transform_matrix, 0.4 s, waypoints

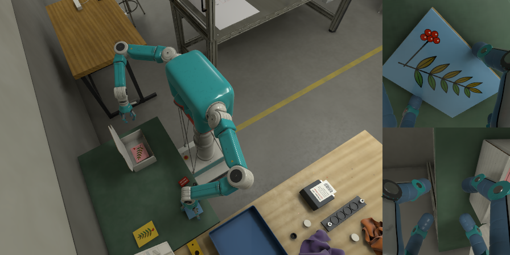R 448 -200 117, 16 20 -97, 68 69 26, 50, tips 0 -31 123, 32 0 123, 0 32 123, -31 0 123. L 358 487 22, 0 1 -100, -100 4 0, 85, tips 0 44 123, 88 0 114, 0 -54 125, -89 0 114. Base. Camera 404 814 1396, -18 -48 -86, -87 49 -9
right matrix: -0.719 0.676 0.163 0.448 0.695 0.690 0.202 -0.200 0.024 0.259 -0.966 0.117; gripper: 0.050; thumb: 0.000 -0.031 0.123; index: 0.032 0.000 0.123; middle: 0.000 0.032 0.123; ring: -0.031 0.000 0.123
left matrix: -0.041 -0.999 0.000 0.358 -0.999 0.041 0.006 0.487 -0.006 0.001 -1.000 0.022; gripper: 0.085; thumb: 0.000 0.044 0.123; index: 0.088 0.000 0.114; middle: 0.000 -0.054 0.125; ring: -0.089 0.000 0.114
base: 0.000 0.000 0.000

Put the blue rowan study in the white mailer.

right matrix: -0.719 0.676 0.164 0.448 0.695 0.690 0.202 -0.200 0.024 0.259 -0.966 0.118; index: 0.031 0.000 0.123; middle: 0.000 0.033 0.123
left matrix: -0.041 -0.999 0.000 0.358 -0.999 0.041 0.005 0.487 -0.005 0.000 -1.000 0.068; gripper: 0.070; thumb: 0.000 0.032 0.121; index: 0.087 0.000 0.115; middle: 0.000 -0.037 0.125
base: 0.001 0.000 0.000
